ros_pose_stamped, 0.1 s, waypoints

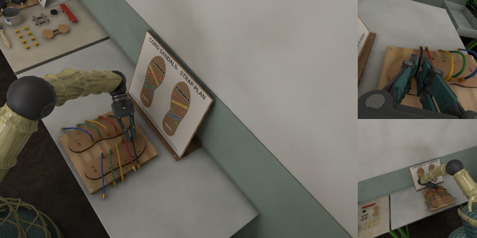R 741 -93 86, -15 -78 -61, -98 19 0, 10. Base. Camera 456 -715 1206, 37 43 -82, 83 -55 8
pose: {position: {x: 0.7405, y: -0.0930, z: 0.0858}, orientation: {x: 0.571, y: -0.691, z: 0.283, w: 0.342}}
gripper: {position: 0.0103}
base: {forward: 0.0000, left: 0.0000, turn_left: 0.000}

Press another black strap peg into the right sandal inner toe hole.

pose: {position: {x: 0.7413, y: -0.0900, z: 0.0802}, orientation: {x: 0.565, y: -0.684, z: 0.295, w: 0.356}}
gripper: {position: 0.0000}
base: {forward: 0.0000, left: 0.0000, turn_left: -0.001}
